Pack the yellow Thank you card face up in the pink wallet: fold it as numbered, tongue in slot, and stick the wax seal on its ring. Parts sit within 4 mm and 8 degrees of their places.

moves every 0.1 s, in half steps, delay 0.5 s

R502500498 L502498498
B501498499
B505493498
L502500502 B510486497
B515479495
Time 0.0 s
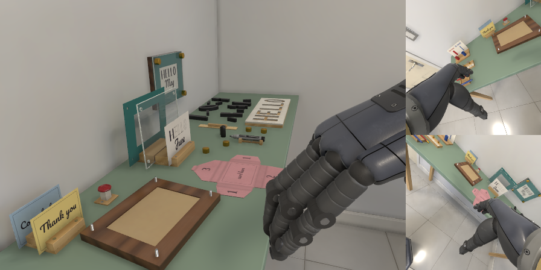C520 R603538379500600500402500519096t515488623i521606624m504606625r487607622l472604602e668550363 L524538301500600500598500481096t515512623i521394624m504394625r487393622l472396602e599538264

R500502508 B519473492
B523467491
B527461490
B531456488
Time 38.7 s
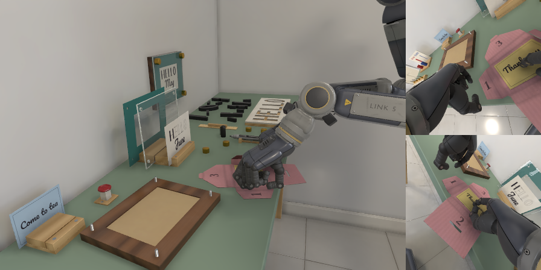C520 R541593434490599498404489476000t533578595i529611621m506540564r490538558l478538555e647549457 L524587395501600493600499499019t516477606i517430608m506456574r490460566l479461559e618545360

L500508500
L500508500
L500508500
L500508500
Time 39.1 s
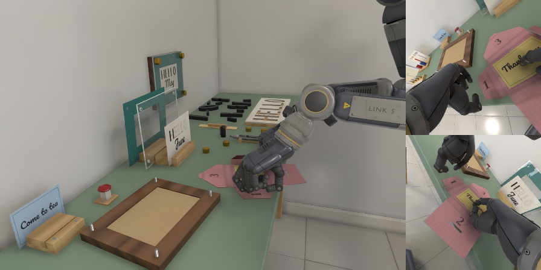C520 R541593434489599497404489476000t533578595i529611621m506540564r490538558l478538555e647549457 L524589395501600493600499498018t517476607i517430608m506456574r490460566l478461560e618545360

Ri499497502 L500506500
L500504500
Ri499496502
Ri500497501
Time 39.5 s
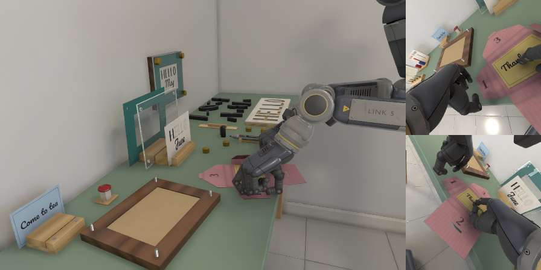C520 R541593434489599497404489476000t533578595i529611621m506540564r490538558l478538555e647549457 L524591395501600493600499499018t517476607i517430608m506456574r490460566l478461560e618545360

Ri500498501 L500500500
Ri500498501
hold
Ri500498500
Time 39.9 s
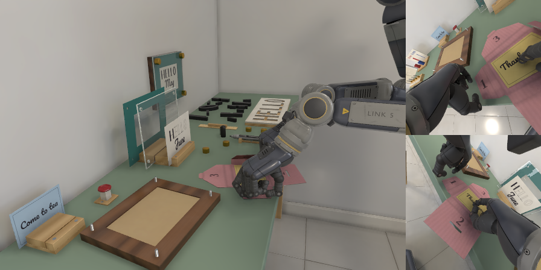C520 R541593434489599497404489476000t533578595i529610622m506540564r490538559l478538555e647549457 L524592395501600493600499498018t517476607i517430608m506456574r490460566l478461560e618545360

hold
Ri499497501
L498500502
Ri499496501
L500500500
hold
Ri500495502 L502502500
L500508500
L500512500
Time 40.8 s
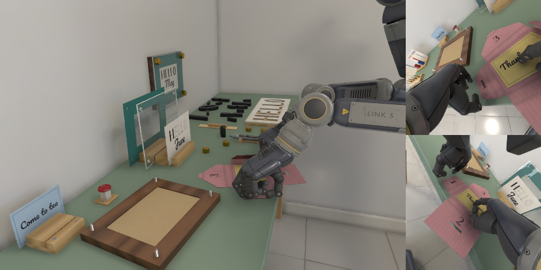C520 R541593434489599497404489476000t533578595i529611621m506540564r490538558l478538555e647549457 L524592395501600493600499498018t517476607i517430608m506456574r490460566l478461560e618545360

L500512500
L500508502
Ri499495502 L501504504
L502502508
L502502512
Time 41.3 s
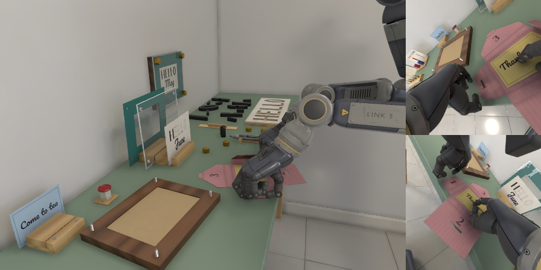C520 R541593434489599497404489476000t533578595i529610621m506540564r490538559l478538555e647549457 L524593395501600493600499498018t517476607i517430608m506456574r490460566l478461560e618545360

L502502512502502500500
Ri500495502 L502498510
L501494506
L501488506i500500501
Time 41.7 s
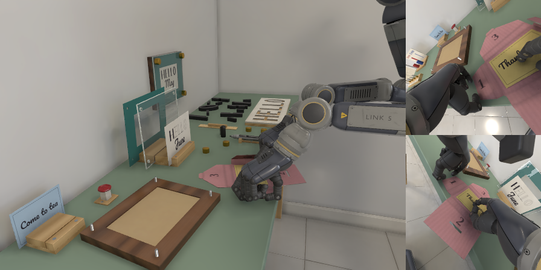C520 R541593434489599497404489476000t533578595i529610621m506540564r490538558l478538555e647549457 L524594396501600493600499499018t517476607i517430607m506456574r490460566l478461560e618545360

Ri501495502 L501484506t503501499
L500480508502500500500
L500480510504500499500t501500500
L500480512506500501500
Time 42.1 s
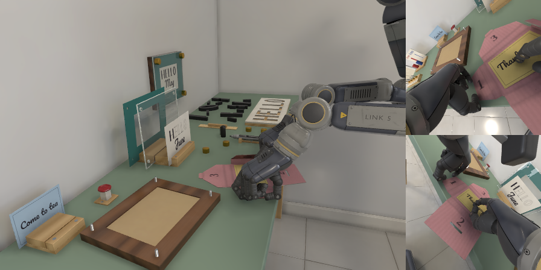C520 R541593434489599498404489476000t533578595i528610621m506540564r490538558l478538555e647549457 L524594397501600494600499498018t515476607i517430607m506456574r490460566l478461560e618545360

L501480516510502500500t499500501
L502482518512502500500t499500500
L502486518512502500500
L501490516510500500500
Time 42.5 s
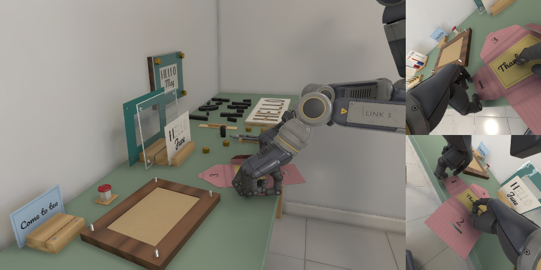C520 R541593434489599497403489476000t533578595i528610621m506540564r490538558l478538555e647549457 L524591397501600494600499498019t518477606i517430608m506456574r490460566l478461560e617546360

L500492510510500500500
L499496496508500500500
L500500480504500499500i500500499
L500512471
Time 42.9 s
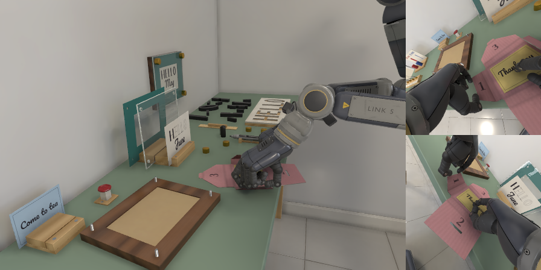C520 R541593434489599497403489476000t533578595i529610621m506540564r490538558l478538555e647549457 L524587400501600503600499498019t517477606i517430608m506456574r490460566l478461560e618545360

L498524472498500500500
L500532480494500501500
L500530490
L501518496
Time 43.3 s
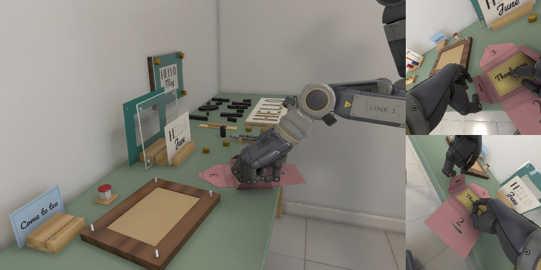C520 R541593434489599497403489476000t533578595i529610621m506540564r490538558l478538555e647549457 L524586401501600508600499498018t517477606i517430608m506456574r490460566l478461560e619545360

hold
L500500500
hold
L500500502
